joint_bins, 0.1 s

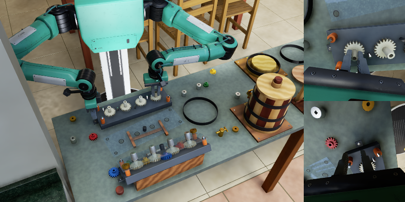R joints 95 41 -100 114 -90 82 -18, 515 -153 82, 0 0 -100, -100 -2 0, 31. L joints 72 44 -78 128 79 -97 79, 434 155 64, 0 0 -100, -5 -100 0, 15. Torso joints 578. Base. Camera 1423 -75 1092, -67 14 -73, 21 98 -1

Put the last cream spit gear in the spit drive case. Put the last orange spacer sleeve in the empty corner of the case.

127 127 128 121 127 128 109 71 128 128 128 128 128 128 128 0 128 128 128 128
